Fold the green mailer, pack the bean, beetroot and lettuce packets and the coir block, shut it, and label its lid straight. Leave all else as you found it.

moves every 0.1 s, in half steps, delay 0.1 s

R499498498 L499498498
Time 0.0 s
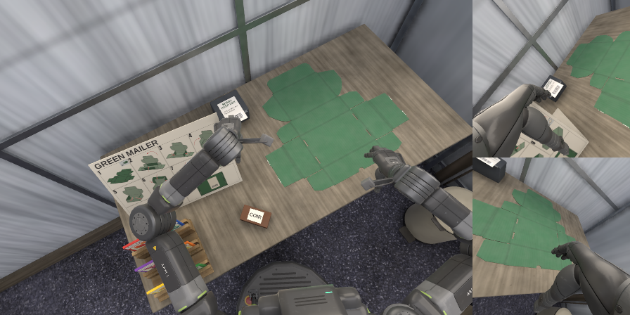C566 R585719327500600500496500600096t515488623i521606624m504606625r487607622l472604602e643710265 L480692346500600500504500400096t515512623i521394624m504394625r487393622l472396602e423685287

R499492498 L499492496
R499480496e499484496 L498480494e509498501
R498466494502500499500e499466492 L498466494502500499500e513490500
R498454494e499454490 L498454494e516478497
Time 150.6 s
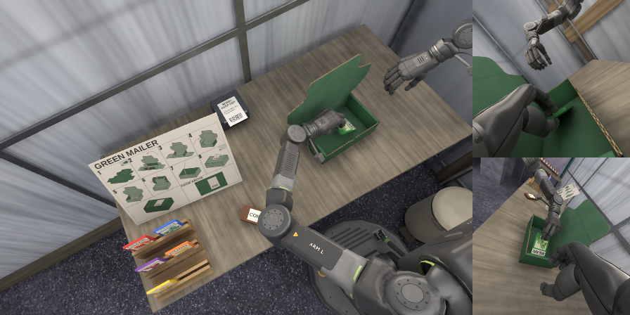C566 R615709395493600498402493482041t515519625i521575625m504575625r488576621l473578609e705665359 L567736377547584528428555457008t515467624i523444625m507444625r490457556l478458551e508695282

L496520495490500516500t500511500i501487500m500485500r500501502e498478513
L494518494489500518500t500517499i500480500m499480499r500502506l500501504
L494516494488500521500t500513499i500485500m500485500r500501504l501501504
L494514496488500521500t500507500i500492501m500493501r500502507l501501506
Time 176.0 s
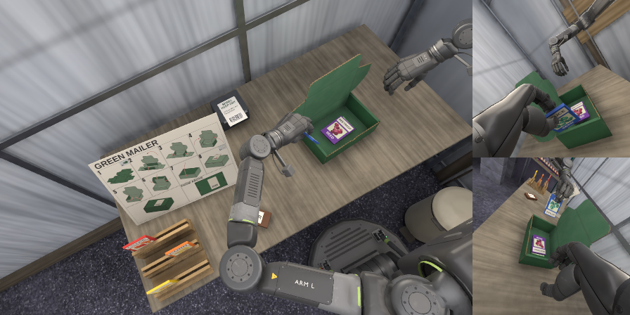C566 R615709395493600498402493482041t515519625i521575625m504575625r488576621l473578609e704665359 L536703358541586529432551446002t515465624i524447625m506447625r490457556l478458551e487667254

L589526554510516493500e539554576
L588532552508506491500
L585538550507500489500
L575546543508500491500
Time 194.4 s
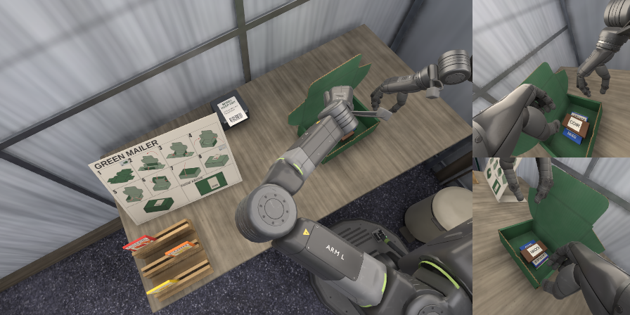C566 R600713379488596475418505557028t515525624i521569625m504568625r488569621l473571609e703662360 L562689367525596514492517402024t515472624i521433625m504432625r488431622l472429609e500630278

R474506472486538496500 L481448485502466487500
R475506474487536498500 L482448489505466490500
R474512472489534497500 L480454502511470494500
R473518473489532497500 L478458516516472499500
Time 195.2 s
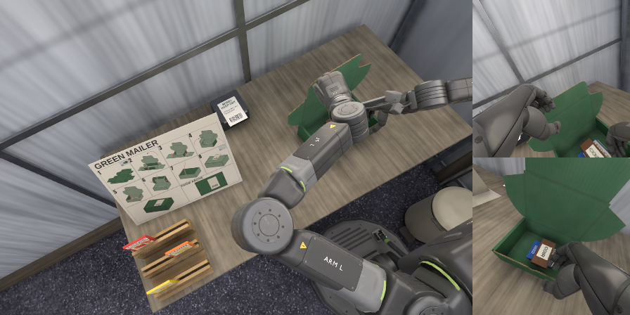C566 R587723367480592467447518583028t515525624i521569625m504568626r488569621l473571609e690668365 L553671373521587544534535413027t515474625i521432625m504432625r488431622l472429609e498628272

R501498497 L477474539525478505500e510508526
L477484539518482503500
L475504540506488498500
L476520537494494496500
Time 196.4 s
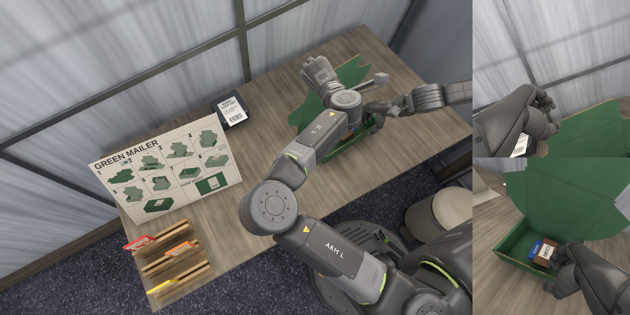C566 R587724367480592468448518583028t515525624i521569625m504568626r488569621l473571609e689669365 L544670387511582556547545424027t515474625i521432625m504432625r488431622l472429609e501632280

L501498497
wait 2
R499512498 L501518497
R500526500 L502540499
R500534500 L500550500e499524511
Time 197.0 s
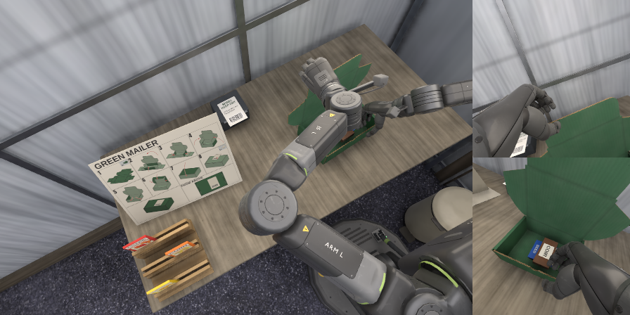C566 R587726367480592468448518583028t515525624i521569625m504568626r488569621l473571609e689669365 L545673387511582556547545424027t515474625i521432625m504432625r488431622l472429609e501633281

R500532500500500500500 L499544498499500498500
R501534497e496510499 L501526496
R499530498 L501508496
R499518498
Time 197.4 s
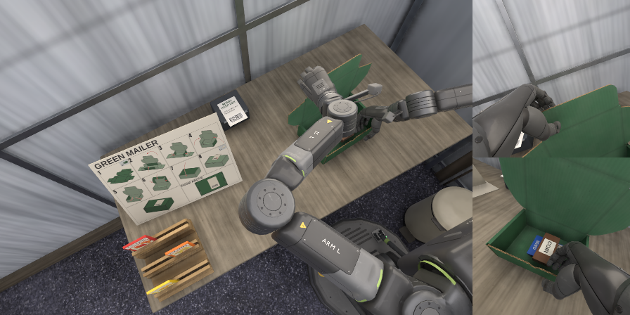C566 R587733367480592467448518583028t515525624i521569625m504568626r488569621l473571609e688673364 L545681387512582556548544424027t515474625i521432625m504432625r488431622l472429609e500637282

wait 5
R501496497
hold
hold
R501498497
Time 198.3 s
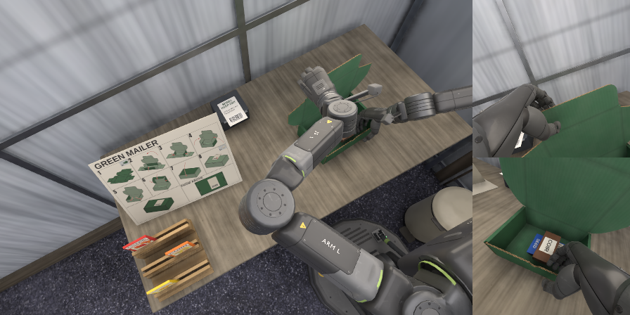C566 R587735367480592467448518583028t515525624i521569625m504568626r488569621l473571609e688673364 L545681387512582556548544424027t515474625i521432625m504432625r488431622l472429609e500637282

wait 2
Rt500504501i500495500m500494500r500495500l500495500 Lt500495500i500505500m500505500r500506500l500505500
hold
Rt500504500i500495500m500494500l500495500 Lt500495500i500506500m500505500r500506500l500505500
Rt500506500i500494500m500494500r500495500l500495500 Lt500495500i500506500m500506500r500506500l500506500
Rt500506500i500495500m500494500l500495500 Lt500495500i500506500m500505500r500506500l500506500
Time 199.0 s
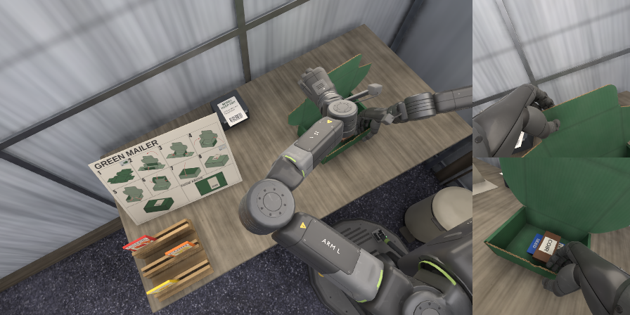C566 R587735367480592467448518583018t515529625i521563626m504562626r488564621l472566609e688673364 L545681387512582556548544424017t516469625i521438626m504437626r488438622l472434609e500637282

Rt500505500i500494500m500494500r500495500l500495500 Lt499495500i500506500m500506500r500506499l500506500
Rt500505500i500494500m500494500r500495500l500495500 Lt499495500i500506500m500506500r500506499l500506500
Rt500505500i500494500m500494500r500495500l500495500 Lt500495500i500506500m500506500r500506500l500506500
Rt500505500i500494500m500499500r500495500l500495500 Li500503500m500506500l500506500
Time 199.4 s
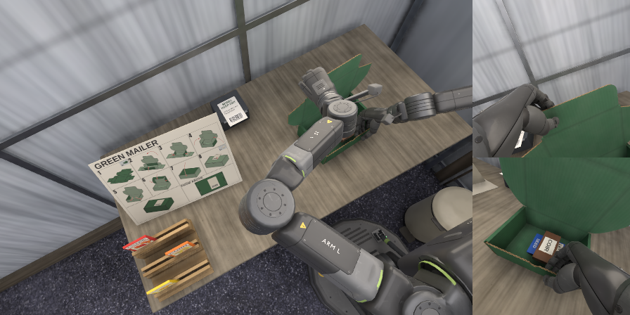C566 R587735367480592467448518583006t515535625i521557626m504556626r488559621l472560609e688673364 L545681387512582556548544424005t515464625i521444626m504443626r488444621l472441610e500637282

Rt500506500i500495500m500500499r500495500l500495500 Lt501494498i500504498m500501499r500505500l500506500
Rt500505498i500497499m500496498r500493500l500492500 Lt501486494i500508496m500501498
Rt501512495i499493497m501493497r500495499 Lt502479491i499512495m500502497
Rt502520491i499490495m501491497 Lt502479491m500503498r501503499
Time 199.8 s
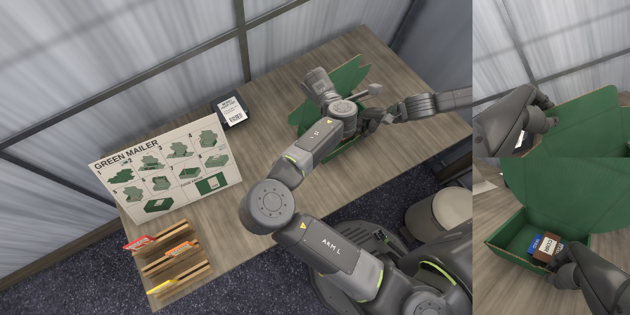C566 R587735367480592467448518583000t515538625i521553626m504554626r487553622l472552610e688673364 L545681387512582555548544424000t515462624i521446625m504447624r487450622l472448610e500637282

Rt503523490i499490495m501493497r501496498 Li499512495m500504498r501504498
Rr501497499 Ll501501499
hold
Rt502522491l501498499 Lm500503499l501502499
Ll500501500
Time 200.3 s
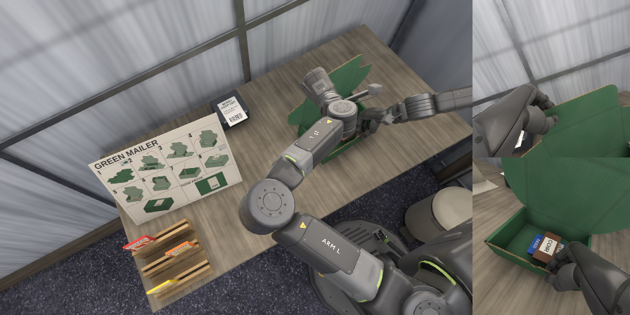C566 R587735367480592467447518583000t515538624i521551625m505552625r488552622l472550609e688673364 L545681387512582555548544424000t516461624i521447625m504448624r488450622l472449609e500637282

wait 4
L501498496506500504500
L505500488519500513500
Ri500492497m500495498 L509502482529498518500
L510504480533498519500t500481492m501503498l502501499
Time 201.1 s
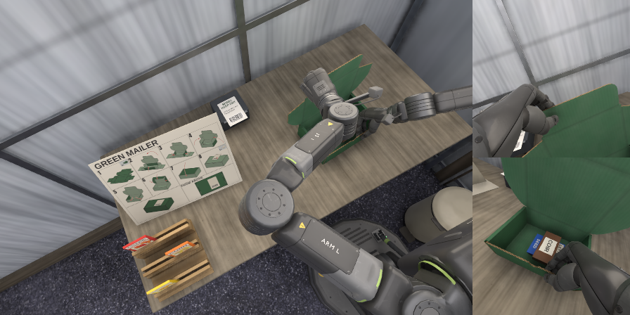C566 R587735367480592467447518583000t515538624i521551625m505552625r488552622l472550609e688673364 L545681387509580560545550426000t516461624i521446625m504448624r488450622l472449609e500639282

L510504480534500521500e498538507
L510506480535500523500e499538509
L509508482531500519500l501500500e503538510
Rt502523491r500496498 L506506487526500515500e506532511
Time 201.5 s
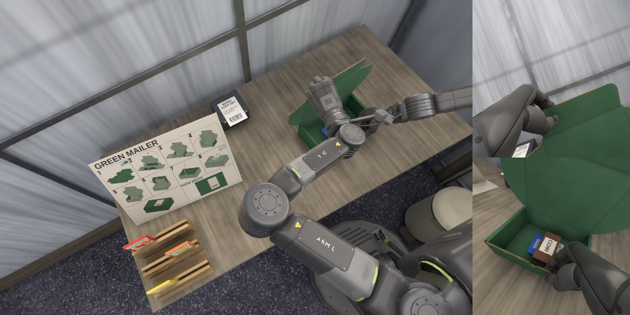C566 R587735367480592467447518583000t515538624i522551625m504552626r488552622l472550609e688673364 L547681383498564577537572441000t516461624i521445625m504448624r488451621l473449609e498647283

L505508490521500514500
L503506491521498512500
L505510490523498514500
L506514486526498517500
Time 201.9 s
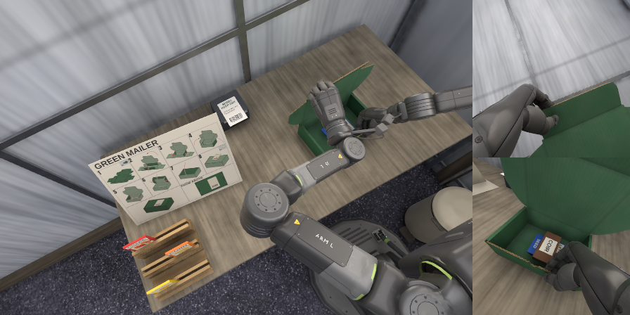C566 R587735367480592468447518583000t515538625i522551625m504552626r487552622l472550609e688673364 L548682382493551586529583453000t516461624i521445626m504448624r488451621l473449609e499653284

L507520483521500514500e508530512
L507522483513500506500
L507526483t499482493i499514495
L506530486
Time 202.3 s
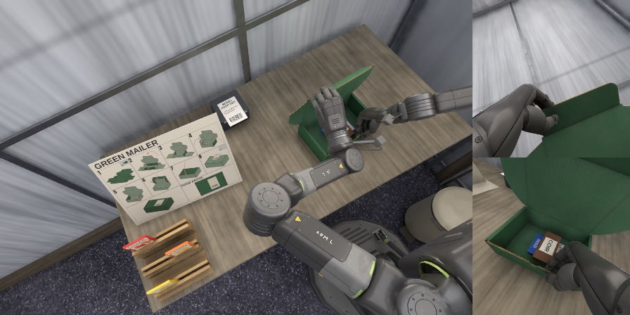C566 R587735367480592467447518583000t516539625i522551625m504552626r487552622l472550609e688674364 L550684379489537592522591466000t516460623i521445625m504447624r488450622l473448609e500659286

L503530489498498501500t498484494m500505498r501506497
hold
hold
Ri498491496r501495498
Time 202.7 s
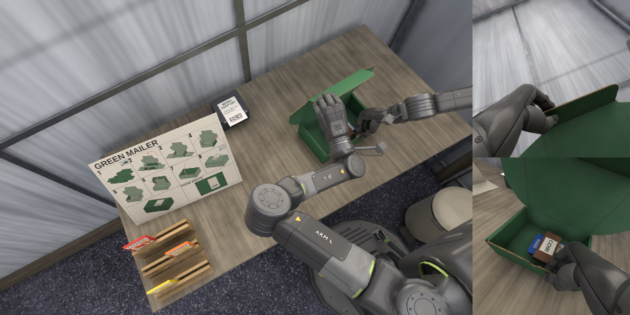C566 R587735367480592467447518583000t516539625i522552625m504552626r487552622l472550609e688673364 L552687376489536593521592467000t515460624i522447625m504447624r487448622l473448609e500662287

Li499510496
hold
Rt502517493i500493497m500496498r501496498l501499500 L496510499t499487495i499508497m500504498r501506497
Rt500506498i500498499m500499499r500499499 L497514499t500496499i499503499m500501500r500502499l500501500
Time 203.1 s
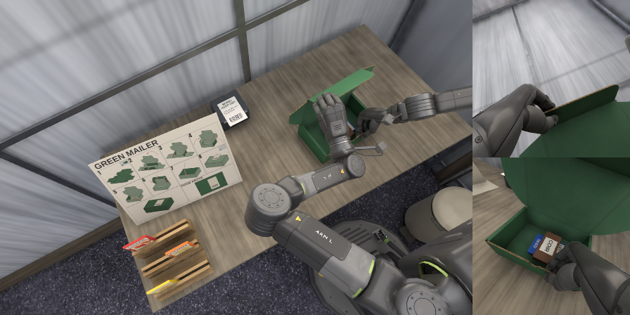C566 R587735367480592467447518583000t515539625i520552625m504552626r487552622l472550609e688673364 L552688376489536593521592467000t515460624i522447625m504447624r487448622l473448609e500662287

Rt500499500i500501500m500501500r500501500l500501500 L500520494t500501500i500499500m500499500r500499500l500499500
Rt500499500i500501500m500501500r500501500l499502500 L501526491t500501500i500499500m500499500r500499500
Rt500499500i500502500m500502500r500502500l500502500 L503530491t500502500i500498500m500498500r500499500l500498500e506512506
Rt500498500i500502500m500503500r500503500l500503500 L502534493t500503500i500498500r500499499l500498500
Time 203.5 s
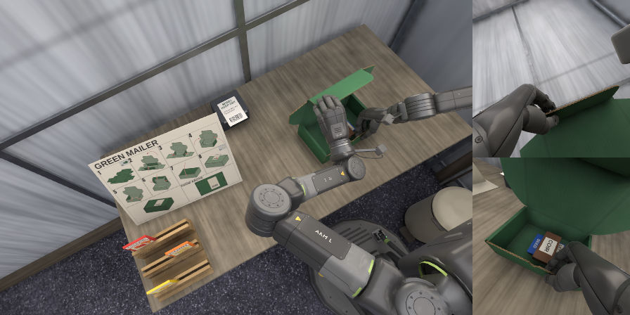C566 R587735367480592467447518583002t515536625i521553625m504554626r487553622l472551610e688673364 L552690375489536593521592467002t516462624i522445626m504444625r487444623l472447609e501663287

Rt500495500i500506500m500507500r500507500l499506500 L502536493t500506500i500493499m500495499r501498498l500491500
Rt500490500i500512500m500511500r501507499l499516500 L501540496t500511500i500487499m500491499r501491499l501487500
R497496499t500490499i500513500m500512499r500511500l500514500 L499540498t500510500m500489499r500488498l500488500
R497480499r500509500 L500538500i499493500m500490499r501491497l501492500
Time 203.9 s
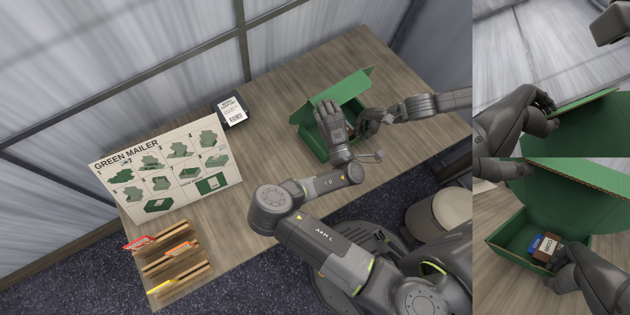C566 R587735367480592467448518583021t515528625i521564625m504565625r488562621l471565610e688673364 L553697374488536593521592467024t515471624i522434625m504432625r487430623l472435609e502668288

R499464498t500497500m500504500r500507500l501506499 L498532501m500495499l500494500e506512504
R499456498r500503500 L498522501
R500454500 L499508498m500503500r500502499
R506458504501502502500l500501500 L503472489495500497500m500505500
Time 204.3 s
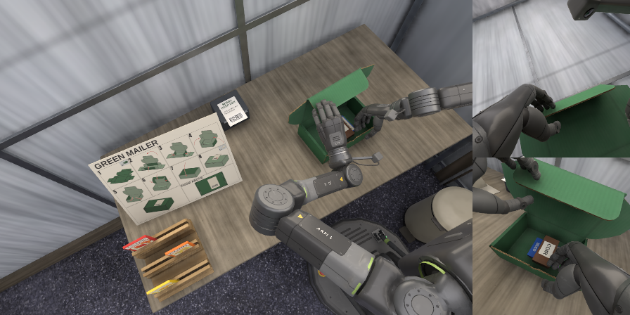C566 R587728367480592467448518583028t515525625i521568625m504569625r487569621l472571609e688671365 L553701374488536593521592467031t515474624i521432625m504424625r488423621l472429609e503670288

R514462512500504506500 L502438480490500495500m500507500r499505499e480454483
R528468521500506513500 L495432477484500490500m500507499r499507500e476442476
R539472531501508516500 L488444475477500486500m500504500r500505501
R548476537500510521500 L481458473472500484500
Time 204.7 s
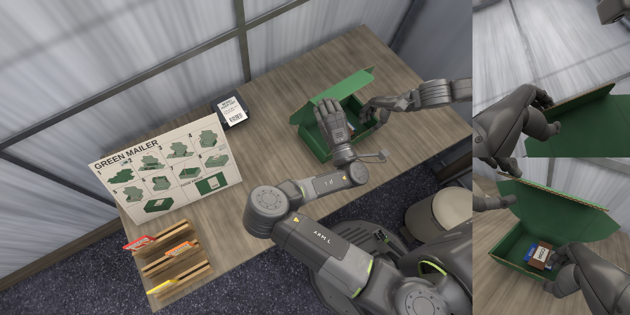C566 R590721371473591468450515585028t515525625i521568625m504569625r487569621l472571609e694668363 L552691371490544589526588460028t515474624i521431625m504431625r487429620l472429609e500662285

R546476538500512521500 L477464474471500480500r500501501
R546478538500512521500 L475472474470500478500e473454450
R544478540502512520500 L471480474472500478500
R547478542500512521500e554488466 L466490473475500474500
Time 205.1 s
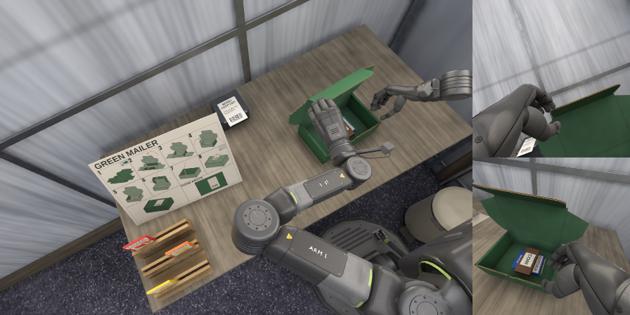C566 R600716380457586472455507589028t515525625i521568625m504569625r487569621l472571609e707668357 L548685365498563578537573442028t515474624i521432625m504432625r487431621l472429609e493653275

R546476540500510521500 L464500472478498471500
R546476540501510523500 L459506471481498468500
R542478539500512521500 L459510471483498466500e481494433
R529478543499512517500 L459510471483498468500e486492437
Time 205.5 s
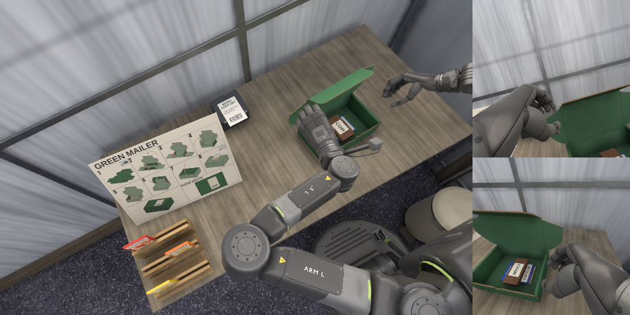C566 R609711389442578476462500592028t515525625i521568625m504569625r487569621l472571609e718666350 L541686359512573567552553433028t515474624i521432625m504432625r487431621l472429609e488649262

R516480550499512515500 L460512473481496468500
R500482559498512513500 L457514478483496468500
R490488562495512512500 L457520484485496467500
R484482562494514513500 L453526498490492468500
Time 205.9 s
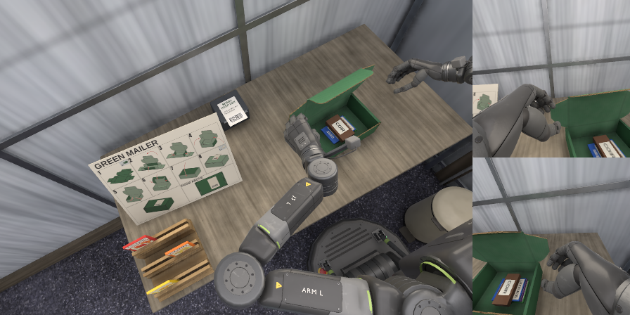C566 R611707400432571480470498595028t515525625i521568625m504569625r487569621l472571609e720665348 L533689354529576559563531429028t515474624i521432625m504432625r487431621l472429609e485648249

R485482564495514512500 L450534514496488468500
R484484562495512510500 L447540525500484466500
R484488555495510510500 L448542529500484468500
R481492546496508508500 L452542534501484470500
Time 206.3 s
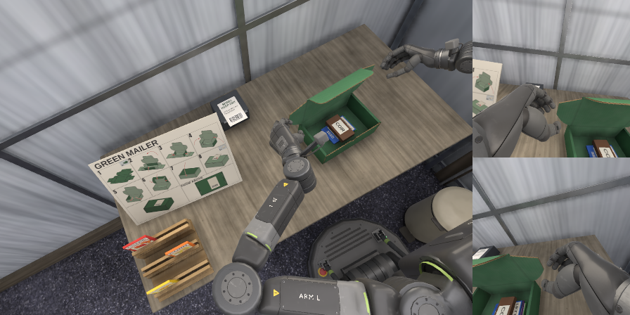C566 R607704414425564484479500598028t515525625i521568625m504569625r487569621l472571609e714667353 L523696357541569560575512435028t515474624i521432625m504432625r487431621l472429609e485652244

R479498534499506504500 L461538536503486476500e500516521
R476504522e472504517 L473530540501490485500e503512535
R476508516500502500500e472498517 L488522542500496494500
R484500509 L496508528501498497500
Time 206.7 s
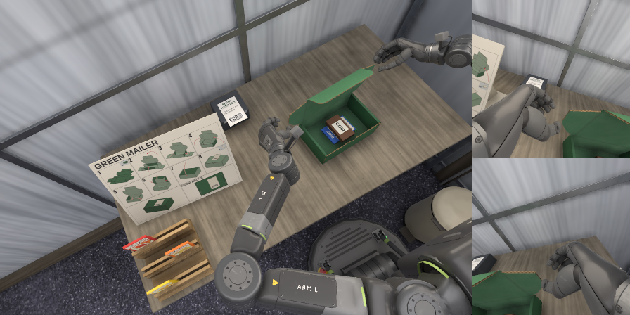C566 R602704421423562485482501598028t515525625i521568625m504569625r487569621l472571609e708669357 L516704366546562564581500441028t515474624i521432625m504432625r487431621l472429609e485657249

hold
hold
hold
hold
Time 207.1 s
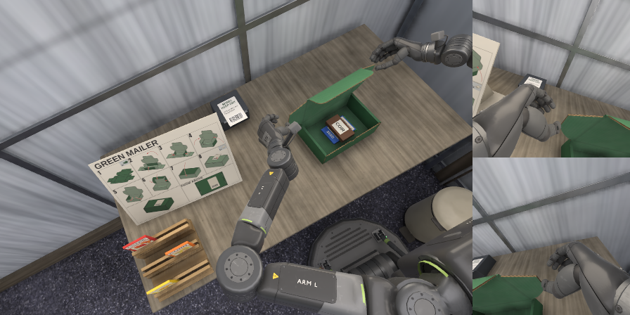C566 R601705422423562486482501598028t515525625i521568625m504569625r487569621l472571609e706668358 L515705368546561564581500441028t515474624i521432625m504432625r487431621l472429609e485658252

hold
R485498486 L513498506
R472498471500502500500 L525498513500502500500
R463498463 L533498517
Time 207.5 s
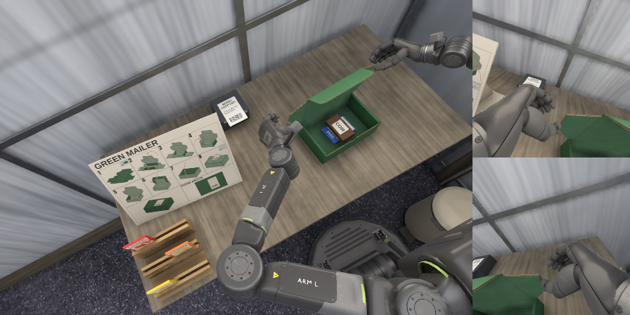C566 R599705420423562486482501598028t515525625i521568625m504569625r487569621l472571609e705669358 L517705369546561564581500441028t515474624i521432625m504432625r487431621l472429609e486658253

R466498465500504500500 L533498517500502500500
R479498475 L532498515
L530498514e507494527
L520498508e506496519
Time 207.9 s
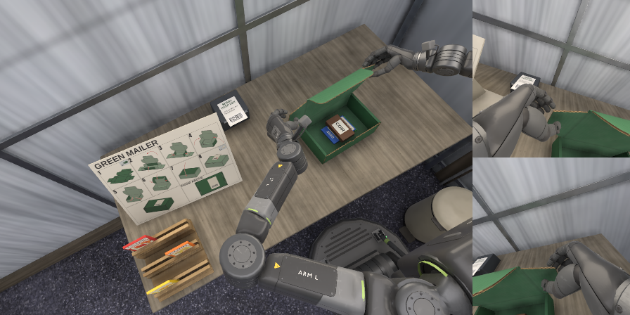C566 R593705414422562487485501599028t515525625i521568625m504569625r487569621l472571609e704670359 L523705373547561563580500440028t515474624i521432625m504432625r487431621l472429609e487659258

hold
R499496498
hold
hold
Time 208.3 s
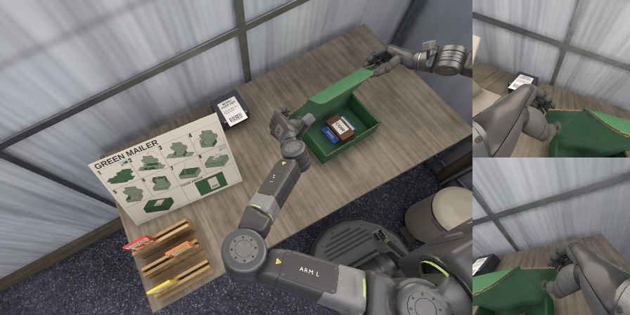C566 R593705414422562487484501599028t515525625i521568625m504569625r487569621l472571609e704670359 L525705374547561563580500440028t515474624i521432625m504432625r487431621l472429609e487658261

Rt500506500i500496500m500495500r500495500l500495500 Lt500496500i500503500m500504500r500505500l500505500
hold
Rt500506500i500496500m500495500r500495500l500495500 Li500503500m500504500r500505500l500505500
Rt500505500i500496500m500495500r500495500l500495500 Lt499497500i500503500m500504500r500505500l500506500
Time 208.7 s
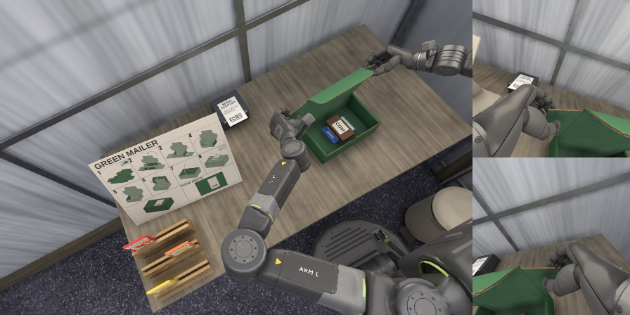C566 R593705415422562487484501599019t515530625i521565625m504564625r487564621l472566609e704670359 L525705374547561563580500440021t516471624i521434625m504436625r487436621l472434610e487658261

Rt500505500i500496500m500495500r500495500l500495500 Lt499497500i500503500m500504500r500505500l500506500
Rt499505500i500496500m500495500r500495500l500495500 Lt500497500i500503500m500504500r500505500l500506500
Rt499505500i500495500m500494500r500495500l500495500 Lt500497500i500503500m500505500r500505500l501506500
Rt500501500i500495500m500495500r500499500l500495500 Lt500497500i500504500m500504500r500505500l501506500
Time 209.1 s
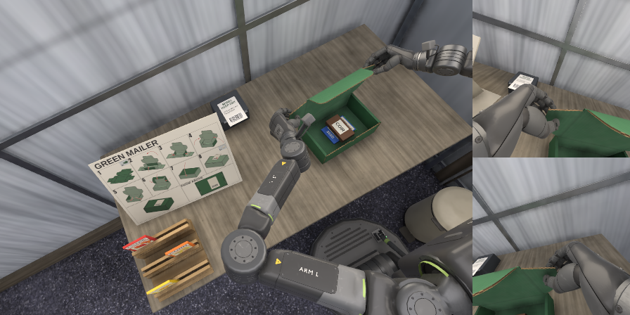C566 R593705415422562487484501599009t515535625i521560625m504558626r487559622l472560609e704670359 L525705374547561563580500440013t515468624i521438625m504441625r487441622l472441610e487658261

Ri500495500m500494500l500495500 Lt500497500m500505500r501500500l500506500
Rt500500499i500495500m500495500l500495500 Lt500496500i500504500m500505500r500499500
Ri500495500m500499499l500496500 Lt500496500i500504500m500505500
Rt500503499i500497500m500498499l500496500 Lt500501500i500504500m500502500
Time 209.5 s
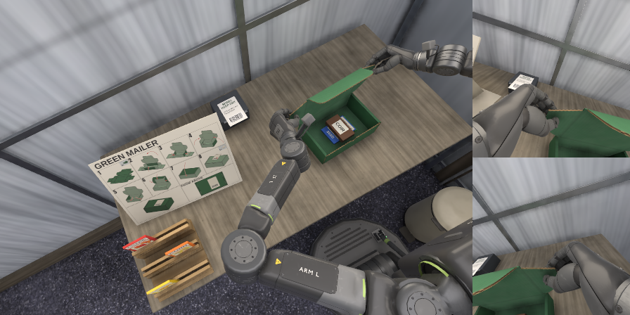C566 R593705415422562487484501599005t515534625i521554626m504553626r487559622l472555609e704670359 L525705374547561563580500440006t515465624i521442625m504445626r488442622l472447610e487658261

Rt501512497i500497498m500497498r500499500l500496500 Li500504500m500500499
Rt502519494i499494497m500494498r500498499 L502498499i500504500
Rt502523492i499492496m501492497r501497499 Li500504500
Rt502520492m501492496r501496499 Lt500495499i500501500m500502500r500501500l501502500
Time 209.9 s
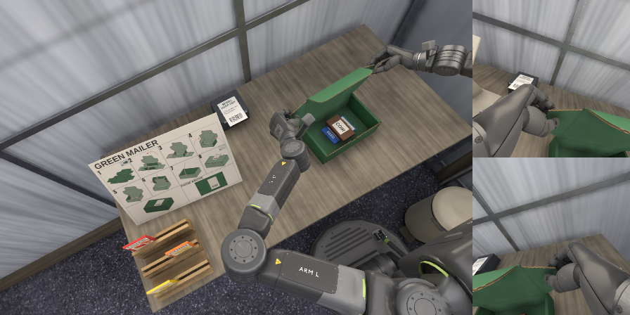C566 R593705414422562487484501599000t515538624i521551624m504554626r487559622l472551609e704670359 L525705374547561563580500440005t515466624i521447625m504445625r487442622l472447610e487658261

Rt502520492i500492496m501491495l500499500 Lt501487497i500504498m500504499r500502499
Lt502480493i499507496m500506498r500503499
Rm500491496 Lt502481493i499508496m500507497r501503499
Lt502481492i499509496m501508496l500501500
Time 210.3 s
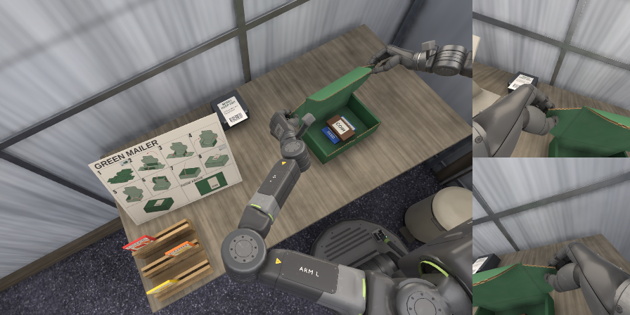C566 R593705414422562487484501599000t515539624i521551624m504553626r488557621l472550609e704670359 L525705374547561563580500440000t515461624i521448624m504446626r487443621l473449610e488658261

Lt502482493r501503499
L499498496500500500500
hold
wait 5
R502500493500508500500 L503498495500492500500
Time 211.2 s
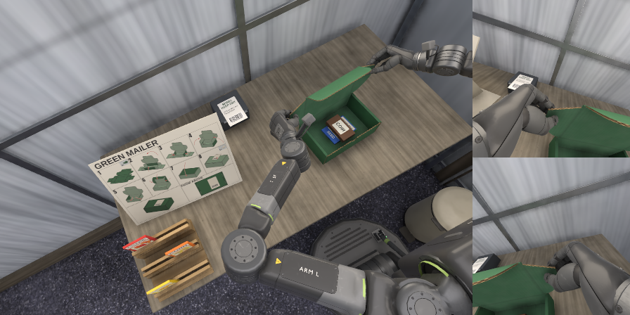C566 R593705414422562487484501599000t515539624i521551624m503553626r488557621l472550609e704670359 L525705374547561563580500440000t515461623i520449624m505446625r488443621l473450610e488658261

R506500486500522500500 L507498489500478500500
R508500479500534500500 L513498483500466500500
R507500477500540500500 L515498482500462500500
R505498477500540500500 L516498484500460500500
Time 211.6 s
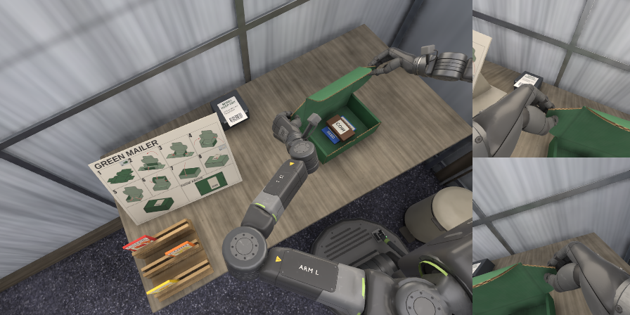C566 R594705412422562501501500600000t515538624i521551624m503553626r488557622l472550609e704675357 L527705372536561570589500454000t515461624i520449624m505446625r488442622l473450610e489662265

R503498478498542501500e480524504 L519498486500460500500e521532546
R502498480498538501500e475518508 L517498488500464500500t503482493i500507497m500509496e522546543
R501498483500530500500i499492497m501490495r500496498e475516508 L516498491499470498500e522548535
R499498484500524500500e475514508 L515498493499476498500e522544531
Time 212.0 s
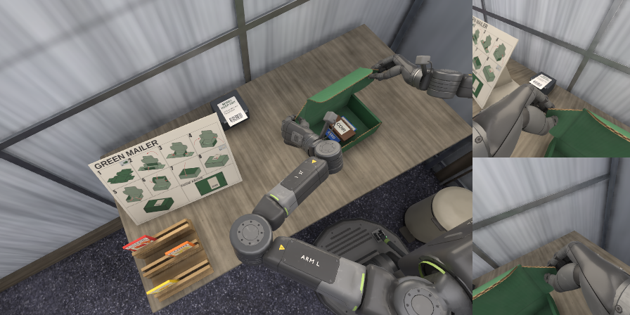C566 R595705409425562522528500596000t515538624i521551624m503553626r488558622l472550609e700680358 L529705370516561577598500479000t515461624i520449624m505445626r488441622l473450610e493669273

R498498486500522500500 L513498494500478500500e524540530
R496500482500518500500 L515500493500482500500e522538524
R497500476500512500500 L520500491500490500500e519530519
R493500471 L527500491e516520516
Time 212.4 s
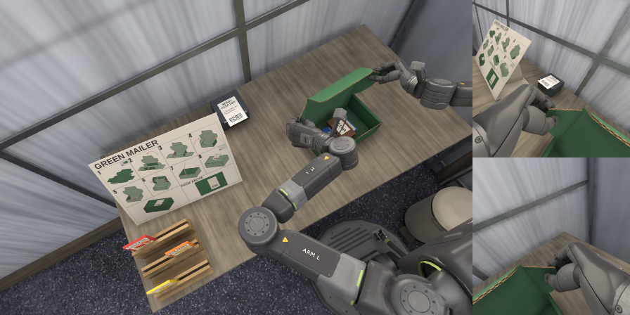C566 R595705407428562532540500591000t515539624i521551624m503553626r487558621l472550609e697682359 L531705369506562579600500492000t515461623i521449624m505446626r488441622l473450610e497675277

R488500468 L532500496
R487498473 L529498499502500499500
hold
hold
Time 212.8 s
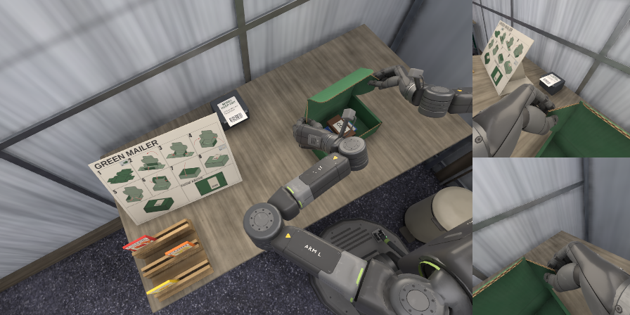C566 R594705402429562534543500590000t516539624i521552625m503551625r488554620l472550609e695683359 L536705368504562579600500495000t516460623i521447625m505447625r488445621l473450610e499679280

R496498495 Li499510496
Rt501518493i499490496m501494497r500501501
Rt501522490i499488494m501493496 Lt502480491i499512495m500508496r500501500
Rt502526488i499485493m501491496r500499500e496524493 Lt503476489i499514494m500509495
Rt502527488e493548483 Lt503475488i499515493
